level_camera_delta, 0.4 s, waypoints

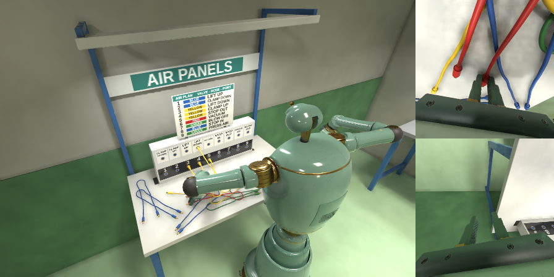R 758 872 1251, -29 91 31, -76 -1 -65, 31. L -155 1064 877, -41 90 -15, 33 0 -94, 13. Base. Camera 1079, -2 55 83, 100 4 0

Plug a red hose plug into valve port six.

R500500500 L500484499500500500487 B500500500
